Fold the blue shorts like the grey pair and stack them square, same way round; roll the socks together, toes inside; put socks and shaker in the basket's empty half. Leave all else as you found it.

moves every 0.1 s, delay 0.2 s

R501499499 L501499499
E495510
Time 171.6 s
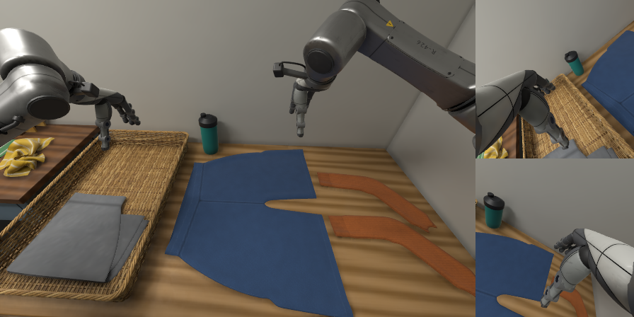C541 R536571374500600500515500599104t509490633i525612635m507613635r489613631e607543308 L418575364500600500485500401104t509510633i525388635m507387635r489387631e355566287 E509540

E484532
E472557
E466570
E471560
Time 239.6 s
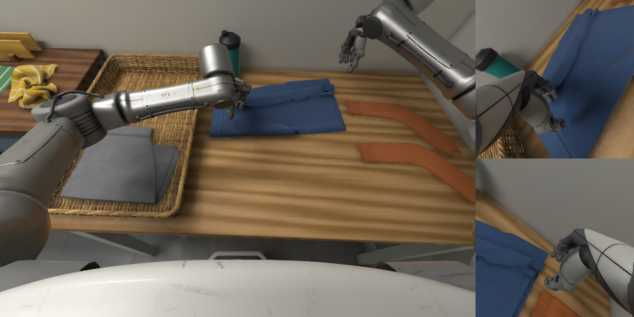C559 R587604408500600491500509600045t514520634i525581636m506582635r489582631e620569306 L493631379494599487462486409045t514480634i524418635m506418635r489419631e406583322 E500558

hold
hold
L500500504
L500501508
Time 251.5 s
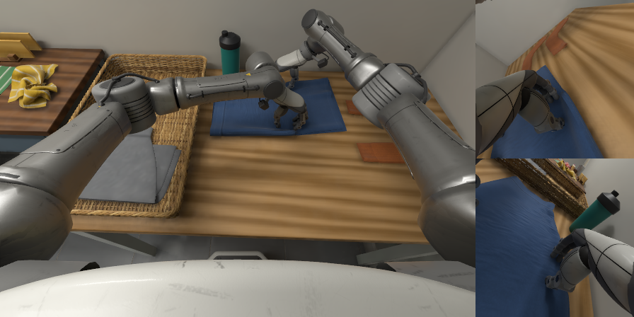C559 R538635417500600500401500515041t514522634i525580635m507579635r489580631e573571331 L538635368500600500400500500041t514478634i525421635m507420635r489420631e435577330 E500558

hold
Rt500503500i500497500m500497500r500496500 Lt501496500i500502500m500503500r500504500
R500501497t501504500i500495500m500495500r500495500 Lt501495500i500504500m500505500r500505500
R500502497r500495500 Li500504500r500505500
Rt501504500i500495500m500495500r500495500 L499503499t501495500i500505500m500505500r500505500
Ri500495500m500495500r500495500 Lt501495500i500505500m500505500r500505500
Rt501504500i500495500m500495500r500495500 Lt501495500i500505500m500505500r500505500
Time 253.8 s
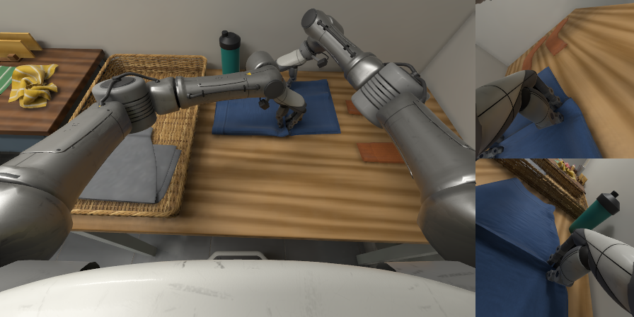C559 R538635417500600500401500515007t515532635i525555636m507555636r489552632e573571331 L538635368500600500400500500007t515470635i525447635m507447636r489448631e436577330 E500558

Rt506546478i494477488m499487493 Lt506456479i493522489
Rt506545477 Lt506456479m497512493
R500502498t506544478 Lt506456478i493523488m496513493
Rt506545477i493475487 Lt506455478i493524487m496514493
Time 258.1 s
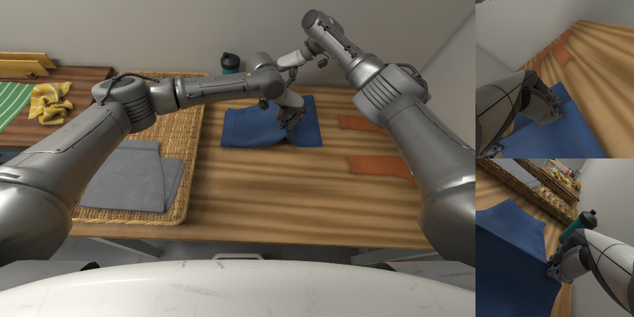C559 R538636416500600500401500515002t516537635i525554636m507556637r489552632e573572330 L538636367500600500400500500001t516464635i526447636m507446637r489447632e435577329 E500558

R499470496t506545477e496474502 L499471498t506454476e502476501
R499473496t506545477e494474502 L499473498t506454476e502476501
R499475497t506545477e492474503 L499476498t506454476e502478500
R499477497t506545477e491476503 L499478499t506454476e503480500
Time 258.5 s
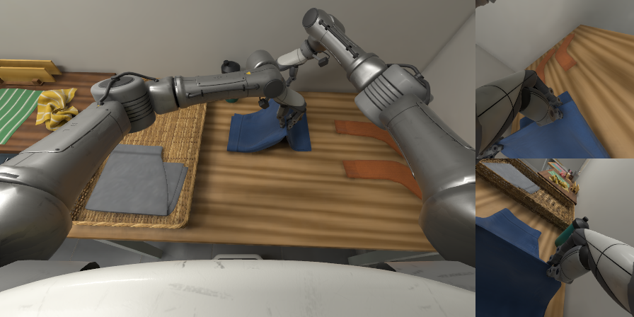C559 R538634416500600500401500515002t516537635i525554636m507556637r489552632e574572330 L538634367500600500400500500001t516464635i526447636m507446637r489447632e435576330 E500558

R499477497t506545477e491476503 L499478499t506454476e503480500
R498478496t506545477e491476503 L499478498t506454476e503479500
R499476496t506545477e492475503 L499477498t506454476e502478500
R499476497t506545477e492475503 L499477498t506454476e502479500
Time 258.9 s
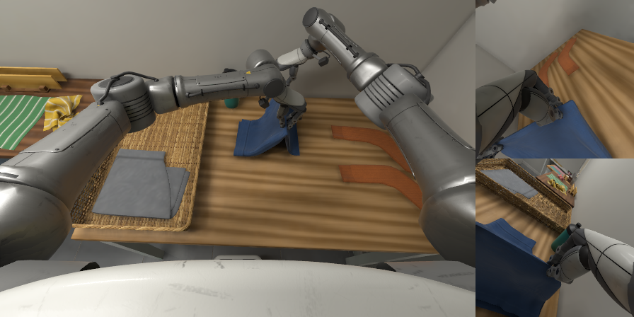C559 R538634416500600500401500515002t516537635i525554636m507556637r489552632e574572330 L538634367500600500400500500001t516464635i526446636m507446637r489447632e435576329 E500558

R499478497t506545477e491477503 L499479498t506454477e503481500
R499483497t506545477e488478503 L499484499t506454477e503483499
R499489497t506545477e487482503 L499490499t506454476e504488498
Rt506545477 Lt506454476
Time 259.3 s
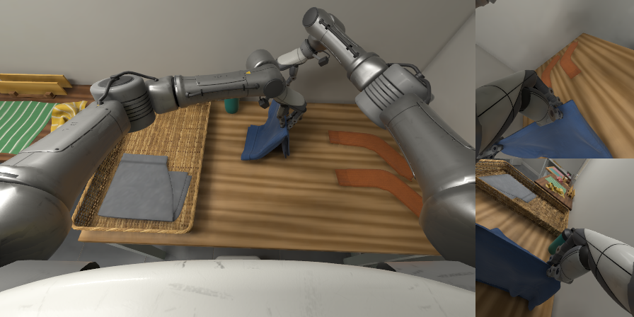C559 R538635416500600500401500515002t516537635i525554636m507556637r489552632e574572330 L538635367500600500400500500001t516464635i526446636m507446637r489447632e435576329 E500558

Rt506545477 Lt506454476
Rt506545477 Lt506454476
Rt506545477 Lt506454476
R499497496t506545477 Lt506454476
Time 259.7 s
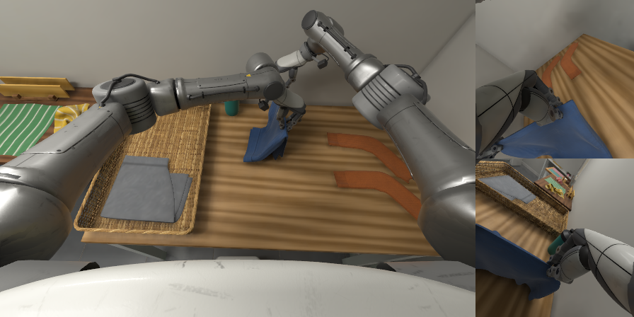C559 R538636416500600500401500515002t516537635i525554636m507556637r489552632e573572330 L538636367500600500400500500001t516464635i526446636m507446637r489447632e435577329 E500558

Rt506545477 Lt506454476
Rt506545477 Lt506454476
R499496496t506545477 L499497498t506454476
R498492496t506545477 L499493498t506454476
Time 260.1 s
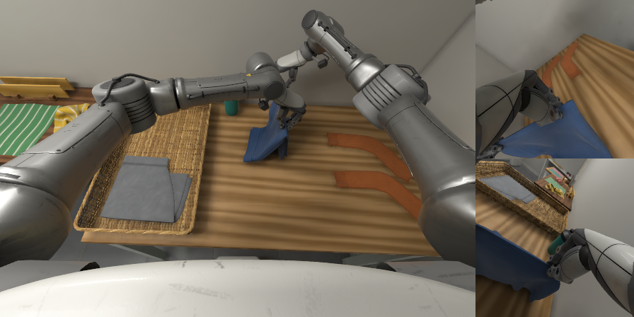C559 R538636416500600500401500515002t516537635i525554636m507556637r489552632e573572330 L538636367500600500400500500001t516464635i526446636m507446637r489447632e435577329 E500558

R499487496t506545477 L499488498t506454476
R499483496t506545477 L499484498t506454476
R499482496t506545477 L499483498t506454477
R499482496t506545477 L499482498t506454477
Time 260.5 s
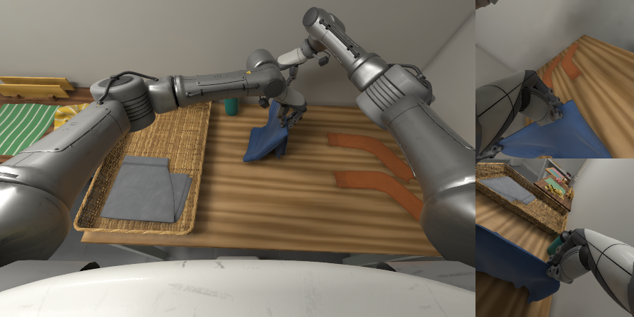C559 R538632416500600500401500515002t516537635i525554636m507556637r489552632e576572329 L538632367500600500400500500001t516464635i526446636m507446637r489447632e434575330 E500558

R498482496t506545477 L498482497t506454476
R498482496t506545477 L498482497t506454476
R499481496t506545477 L499482497t506454476
R499480496t506545477 L499481497t506454476
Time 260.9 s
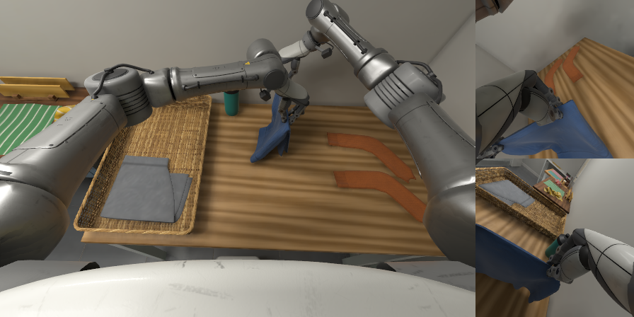C559 R538625415500600500401500515002t516537635i525554636m507556637r489552632e579570329 L538625366500600500400500500001t516464635i526446636m507446637r489447632e433572331 E500558

R499480495t506545477 L499480496t506454476
R499479495500501500500t506545477 L498479496t506454476
R498479495t506545477 L497479496500501500500t506454476
R498478494500502500500t506545477 L497478495500502500500t506454476
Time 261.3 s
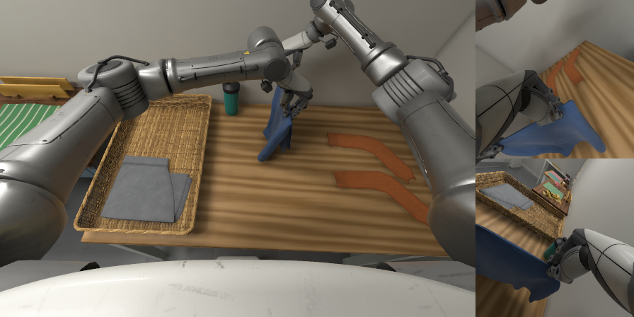C559 R538618414500600500401500516002t516537635i525554636m507556637r489552632e583568328 L538618365500600500400500500001t516464635i526446636m507446637r489447632e432568332 E500558

R498477494t506545477 L496477494500502500500t506454476
R499477493500502500500t506545477e505490501 L495478494500502500500t506454476
R498479493500502500500t506545477e505490500 L494479493500502500500t506454476
R498482492500503500500t506545477 L493482493500503500500t506454476
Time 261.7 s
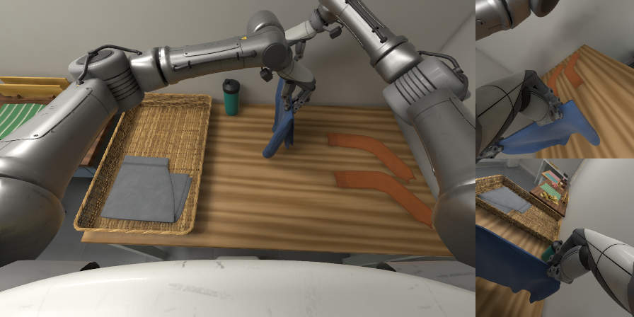C559 R537609413500600500402500518002t516537635i525554636m507556637r489552632e587566328 L537609364500600500400500503001t516464635i526446636m507446637r489447632e431564333 E500558

R497484492500503500500t506545477 L492485492499504500500t506454476
R496487491500506500500t506545477 L487487492499506500500t506454476
R493489491500508500500t506545477 L482489492500507500500t506454476e487492500
R490490490500509500500t506545477 L476490491500508500500t506454477
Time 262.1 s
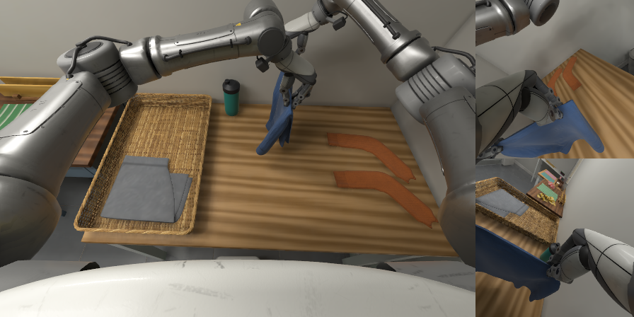C559 R537603410500600500403500524002t516538635i525554636m507556637r489552632e592565326 L533603361500600500400500509001t516464635i526446636m507446637r489447632e427561333 E500558

R487490489500508501500t506545477 L472491491500509500500t506454477
R485492489500509501500t506545477 L469493491499510500500t506454477
R485494490500509500500t506545477 L467494493499509501500t506455476
R486496491500509500500t506544477 L468495497500509501500t506455476
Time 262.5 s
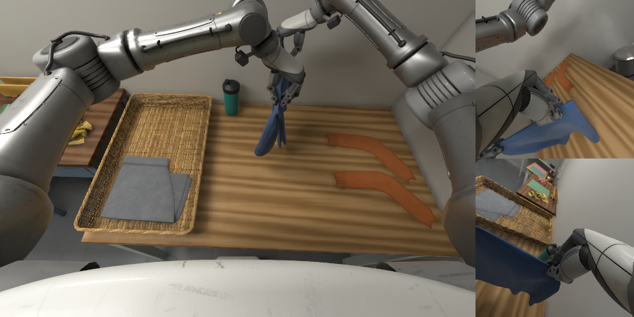C559 R532600406500600500407500536001t516538635i525554636m507556637r489552632e596566324 L523600358501600500402500522001t516463635i526446636m507446637r489447632e418559332 E500558

R486497491500510500500t506544477 L470497500500510500500t506455476
R487498491500511500500t506544477 L470499502499511500500t506455476
R487499492500511500500t506544477 L470499503499511501500t506455477
R486499493500511500500t506544477 L469499503500512501500t506455477
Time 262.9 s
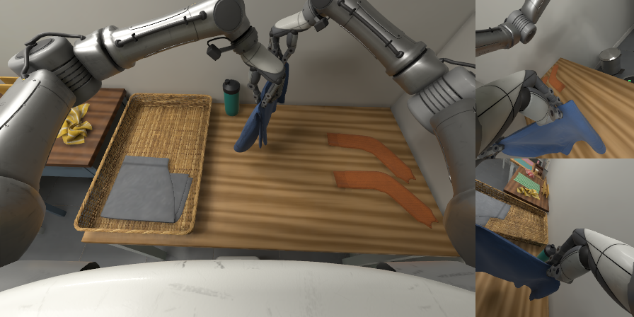C559 R527599403500600500413500549001t516538635i525554636m507556637r489552632e598569322 L510599358501600500407501535001t516463635i526446636m507446637r489447632e410559330 E500558

R486498493500511500500t506544477 L470498503500512500500t506455477
R486498492500511500500t506544477 L469499503500511500500t506455477
R485499493500512500500t506544477i492475487 L468499502500511501500t506455477
R485499493500512500500t506544477 L467499503500512501500t506455477e492496498
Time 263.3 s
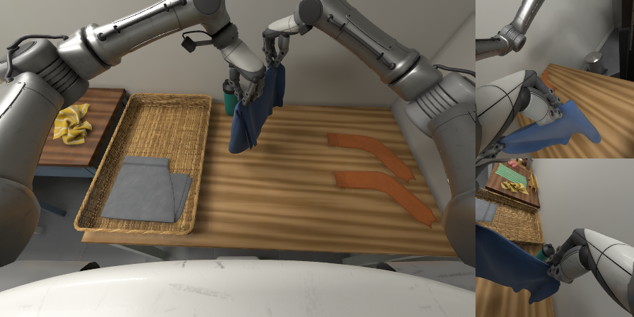C559 R521599401500600500422500563001t516538635i525554636m507556637r489552632e597571322 L497599360501600500414501551001t516463635i526446636m507446637r489447632e404559328 E500558

R485499493500511500500t506545477m498482491 L468498503499512501500t506455477e492493498
R484499493500511500500t506545476 L469498503500511501500t506455477
R483499493500511500500t506545476 L469498503500511501500t506455477
R483498492500511500500t506545476 L468499504500511501500t506455477
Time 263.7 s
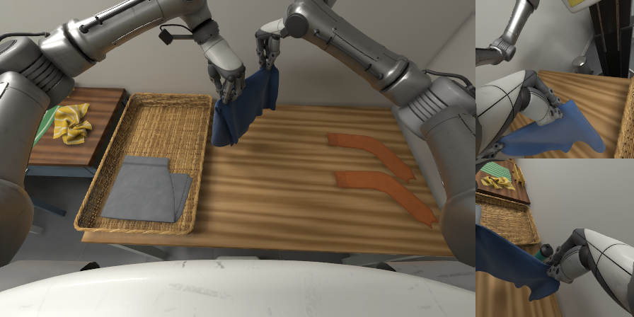C559 R515599398500600500434500575001t516538635i526553635m508556638r489552632e594573322 L484599361501600500424500564001t516463635i526446636m507446637r489447632e399557326 E500558

R482498491500510500500t506545476 L468499504500511501500t506455477
R481499491500510500500t506545476e485502506 L468499505500511501500t506455477
R480499492500510500500t506545476e484501506 L468499505500510501500t506455477
R479498492500510500500t506545476 L468499506500510500500t506455477
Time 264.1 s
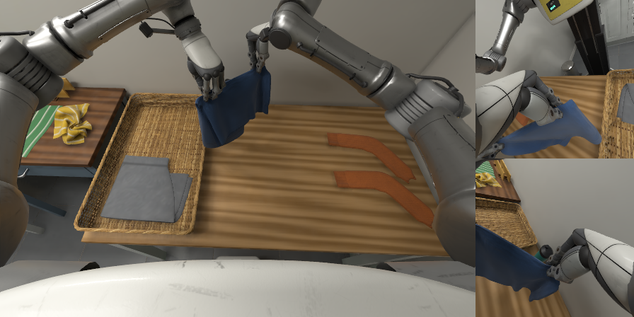C559 R508599395500600500447500585001t516538635i526553635m508556638r489552632e590575324 L470599364500600500435500576001t516463635i526446636m507446637r489447632e395556325 E500558

R479498491501510499500t506545476 L469499507500510500500t506455477
R479499491501510499500t506545476 L470499507500510501500t506455477e498485501
R479499492500510500500t506545476 L471498506500510501500t506455477e498482501
R479498492500510500500t506545476 L472497506500509501500t506455477e499482501
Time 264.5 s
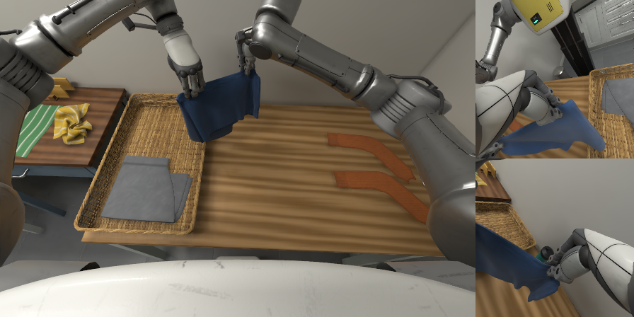C559 R499599392500600500460500592001t516538635i526553635m508556638r489552632e582576326 L457599367501600500447501585001t516463635i526446636m507446637r489447632e393553323 E500558

R479498493500509500500t506545476 L472498506500509501500t506455477e500483501
R480499493500508500500t506545476 L473499506500509501500t506455477e502483502
R481499494500508500500t506545476 L475499506500508501500t506455477e501486501
R481498495500507500500t506545476e486500502 L476498506500507501500t506455477e502486501
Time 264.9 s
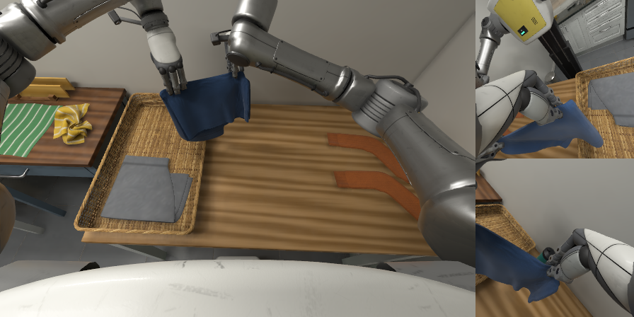C559 R490599390500600500473500596001t516538635i526553635m508556638r489552632e573577328 L445599370501600499459501591001t516463635i526446636m507446637r489447632e391546323 E500558

R481499495500506500500t506545476e478499504 L477498505501506501500t506455477e503486501
R482499495500506500500t506545476 L478498504501506501500t506455477e503488502
R482498495500506500500t506545476 L478498504500506501500t506455477e505488502
R483498496500505500500t506545476 L480499505500505500500t506455477e507488503
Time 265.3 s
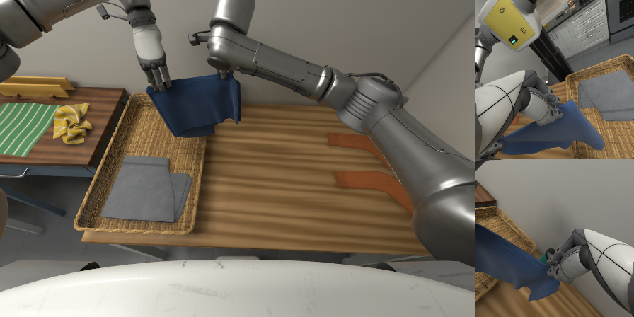C559 R481599388500600500482500598000t516538635i526553635m508556638r489552632e564577330 L435599373500600500468500595000t516463635i526446636m507446637r489447632e390540322 E500558

R483499496500505500500t506545476 L481498505500505500500t506455477e508487503
R484499497500505500500t506545476 L482498504500505501500t506455477e508490503
R485498497501504500500t506545476 L483498504501505501500t506455477e507493503
R485498497501504500500t506545476 L484499503501504501500t506455477e506497503
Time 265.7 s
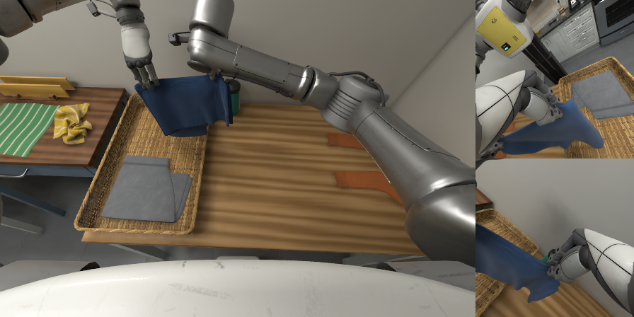C559 R474599387500600500490500599000t516538635i526553635m508556638r489552632e555576330 L426599375501600499475501597000t516463635i526446636m507446637r489447632e391534323 E500558

R487498497500504500500t506545476 L485498502500504501500t506455477e506501503
R492498497t506545476 L491497501t506455477e506503503
Rt506545476 Lt506455477e506503503
Rt506545476 Lt506455477
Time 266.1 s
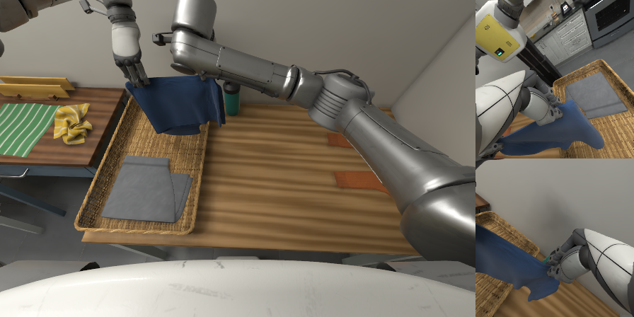C559 R468599387500600500495500600000t516538635i526553635m508556638r489552632e549575330 L420599377500600499480501598000t516463635i526446636m507446637r489447632e392533323 E500558

Rt506545476 Lt506455477
Rt506545476 L502499498501500500500t506455477
Rt506545476 Lt506455477
Rt506545476 Lt506455477
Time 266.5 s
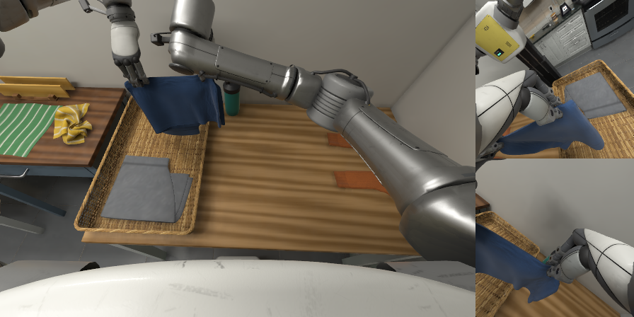C559 R468599386500600500495500600000t516538635i526553635m508556638r489552632e549575330 L420599377500600500480500598000t516463635i526446636m507446637r489447632e391533323 E500558

Rt506545476 Lt506455477
Rt506545476 Lt506455477
Rt506545476 Lt506455477
Rt506545476 Lt506455477
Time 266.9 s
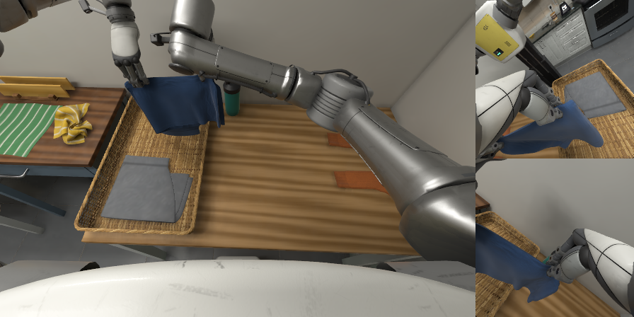C559 R468599386500600500494500600000t516538635i526553635m508556638r489552632e549575330 L420599377500600500480500598000t516463635i526446636m507446637r489447632e391533323 E500558

Rt506545476 Lt506455477
Rt506545476 Lt506455477
Rt506545476 Lt506455477
Rt506545476 L501498498t506455477
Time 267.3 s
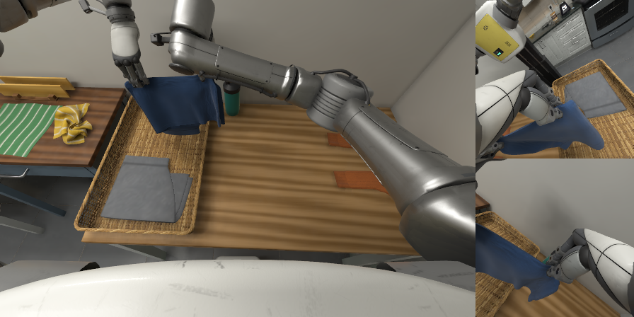C559 R468599386500600500494500600000t516538635i526553635m508556638r489552632e549575330 L420599377500600500480500598000t516463635i526446636m507446637r489447632e391533323 E500558

Rt506545476 Lt506455477
Rt506545476 Lt506455477
Rt506545476 Lt506455477
Rt506545476 Lt506455477
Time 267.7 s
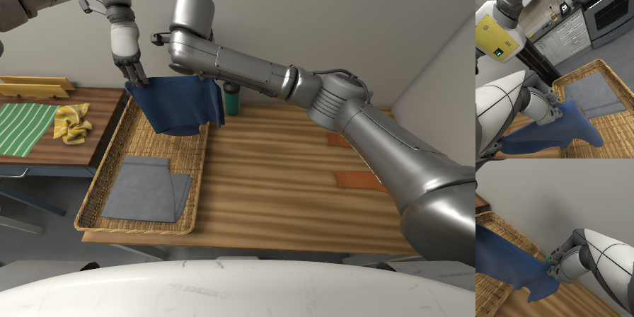C559 R468599386500600500494500600000t516538635i526553635m508556638r489552632e549575330 L420599377500600500480500598000t516463635i526446636m507446637r489447632e391533323 E500558

Rt506545476 Lt506455477
Rt506545476 Lt506455477
Rt506545476 Lt506455477
Rt506545476 Lt506455477
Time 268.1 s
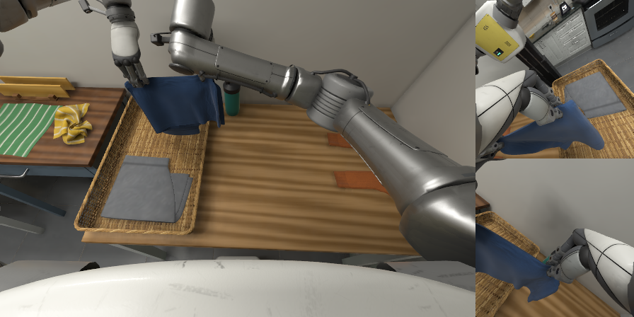C559 R468599386500600500494500600000t516538635i526553635m508556638r489552632e549575330 L420599377500600500480500598000t516463635i526446636m507446637r489447632e391533323 E500558

Rt506545476 Lt506455477
Rt506545476 Lt506455477
Rt506545476 Lt506455477
Rt506545476 Lt506455477
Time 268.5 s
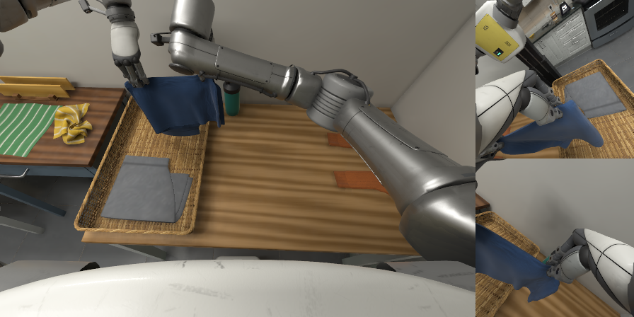C559 R468599386500600500494500600000t516538635i526553635m508556638r489552632e549575330 L420599377500600500480500598000t516463635i526446636m507446637r489447632e391533323 E500558

Rt506545476 Lt506455477
Rt506545476 Lt506455477
Rt506545476 Lt506455477 B499501499
Rt506545476 Lt506455477 B497507496
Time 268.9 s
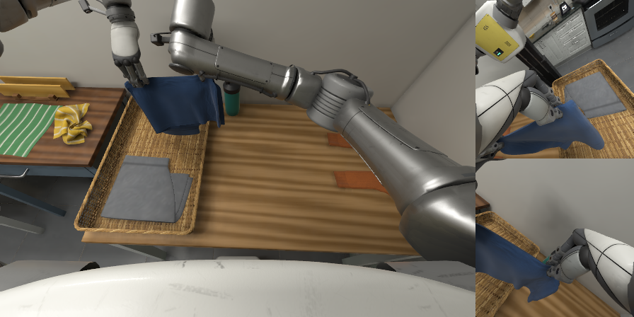C559 R468599386500600500494500600000t516538635i526553635m508556638r489552632e549575330 L420599377500600500480500598000t516463635i526446636m507446637r489447632e391533323 E500558

Rt506545476 Lt506455477 B493517491
Rt506545476 Lt506455477 B489528486
Rt506545476 Lt506455477 B484537481
Rt506545476 Lt506455477 B481545477
